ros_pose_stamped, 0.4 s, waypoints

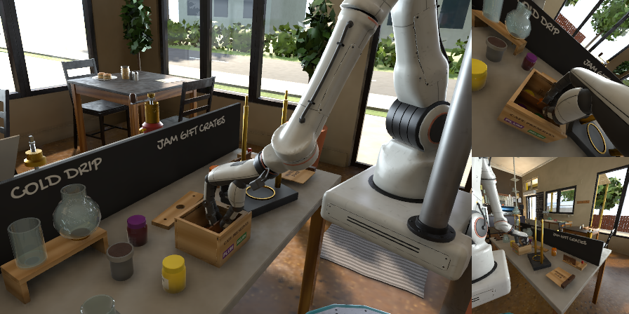R 349 372 837, 14 3 -99, 97 22 15, 1, tips 22 55 177, 34 77 178, 9 78 178, -14 61 80, -31 59 72. Base. Camera -212 884 1322, 66 -65 -38, -69 -72 4
pose: {position: {x: 0.3491, y: 0.3723, z: 0.8368}, orientation: {x: 0.623, y: 0.778, z: 0.058, w: 0.046}}
gripper: {position: 0.0010}
thumb: {thumb_x: 0.0219, thumb_y: 0.0551, thumb_z: 0.1765}
index: {index_x: 0.0344, index_y: 0.0771, index_z: 0.1783}
middle: {middle_x: 0.0090, middle_y: 0.0778, middle_z: 0.1784}
ring: {ring_x: -0.0142, ring_y: 0.0612, ring_z: 0.0798}
little: {little_x: -0.0309, little_y: 0.0590, little_z: 0.0722}
base: {forward: 0.0000, left: 0.0000, turn_left: 0.000}

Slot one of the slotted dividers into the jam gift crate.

pose: {position: {x: 0.3490, y: 0.3723, z: 0.8364}, orientation: {x: 0.627, y: 0.775, z: 0.058, w: 0.046}}
gripper: {position: 0.0111}
thumb: {thumb_x: 0.0218, thumb_y: 0.0494, thumb_z: 0.1765}
index: {index_x: 0.0334, index_y: 0.0836, index_z: 0.1783}
middle: {middle_x: 0.0089, middle_y: 0.0834, middle_z: 0.1779}
ring: {ring_x: -0.0142, ring_y: 0.0612, ring_z: 0.0838}
little: {little_x: -0.0299, little_y: 0.0560, little_z: 0.0752}
base: {forward: -0.0003, left: 0.0003, turn_left: 0.000}
